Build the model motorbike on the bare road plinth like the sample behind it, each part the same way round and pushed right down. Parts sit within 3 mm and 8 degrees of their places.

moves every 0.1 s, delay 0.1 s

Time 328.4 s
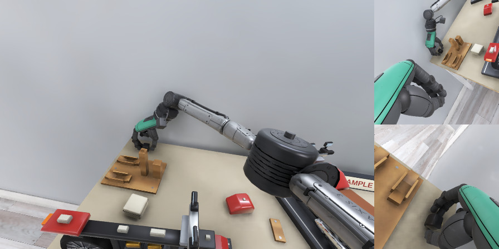C533 R466603365500600499401500515028t515525625i523569626m506568625r490540567l479539560e542550299 L405535288501600500434501425000t515458624i524450626m506451624r490458560l479460554e374526199

Rt500505500i500493500m500495500
Rt500501500i500493500m500494500
Rt500505499i500497499m500498499r500500499l500500499
Rt501512497i499495498m500496498r500500497l500500498
Rt502520494i499493497m500495497l501500497
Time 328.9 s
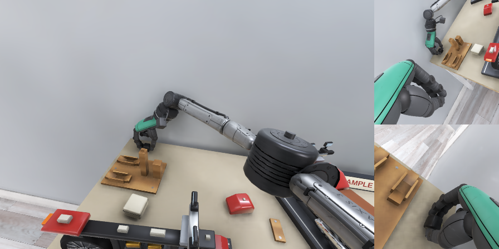C533 R466603365500600499401500515020t515528625i524562626m506563626r490540565l478539559e542550299 L405535288501600500434501425000t515458624i524450626m506451624r490458560l479460554e374526199

Rt502520494i499492497m499493497r500500497
Ri499490497m499491497r500500497l501501497
Rm499491496r500500497
R500498500r500500497l500500498
R500493500r500500497l500500498
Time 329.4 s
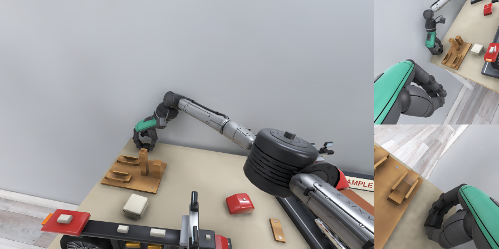C533 R466603365500600499401500515018t515529625i524562626m506563625r490540561l479540555e542550299 L405535288501600500434501425000t515458624i524450626m506451624r490458560l479460554e374526199

R500487500
R500483499i498490497r500501497l500501498
R500482499e503489502
R500488500
Rm500492497r499501499l500501499
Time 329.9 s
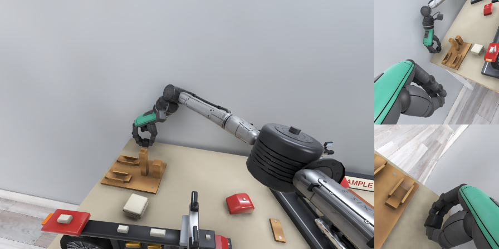C533 R466596365500600499401500515018t515529625i524563626m506563625r491541557l479540552e543546299 L405535288501600500434501425000t515458624i524450626m506451624r490458560l479460554e374526199

hold
hold
R505492494500503500500r500501499l500501499
R511485487500506500500
R517478481500510500500
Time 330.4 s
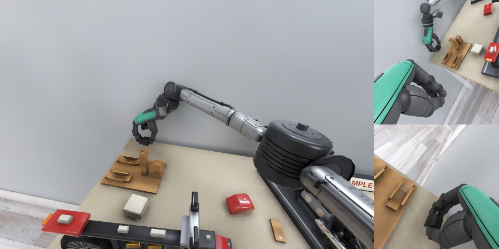C533 R468593362500600500402500519018t515529625i524563626m506563625r490542556l478542551e551545300 L405536288501600500434501425000t515458624i524450626m506451624r490458560l479460554e374526199

R520474475500513500500
R522469472500516500500
R523469470499519500500e546477492
R523469470499520500500e539475490
R522469471499520500500
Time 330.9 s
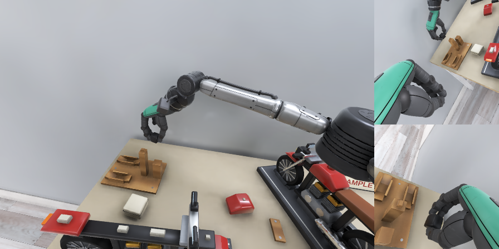C533 R481577348500600500413500549018t515529625i524563626m506563625r490542556l478542551e576535297 L405535288501600500434501425000t515458624i524450626m506451624r490458560l479460554e374526199

R522468471499521500500
R522470471499522500500
R522470472499521499500
R523469472499521499500
R523468472499520499500
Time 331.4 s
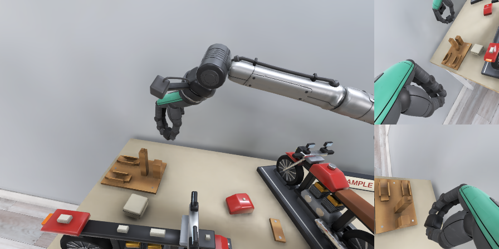C533 R494560331499600501442499582018t515529625i524563626m506563625r490542556l478542551e590526290 L405535288501600500434501425000t515458624i524450626m506451624r490458560l479460554e374526199

R523468472500519499500e513482488
R521470473500516499500e511483489
R519473476499513500500e508485489
R515479481499510499500e507491493
R511485486499507499500e502492495
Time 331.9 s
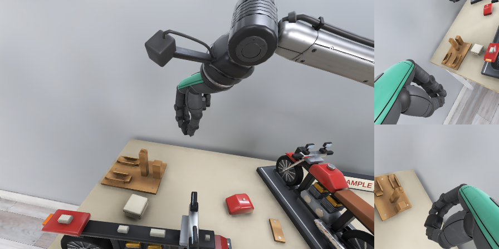C533 R504547320499600501464498593018t515529625i524563626m506563625r490542556l478542551e596519284 L405536288501600500434500425000t515458624i524450626m506451624r490458560l479460554e374526199

R505490492e501496498
Re500499500
hold
R500500500
hold
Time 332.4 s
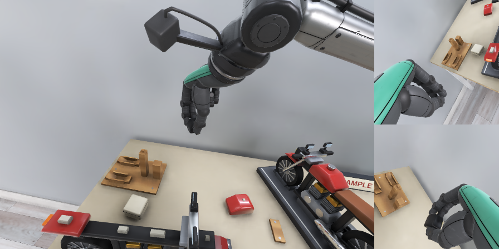C533 R505545318500600501466499594018t515529625i524563626m506563625r490542556l478542551e596519283 L405536288501600500434501425000t515458624i524450626m506451624r490458560l479460554e374526199

B497504495
B493512485
L499499498 B487521474
B483528464
B479534457
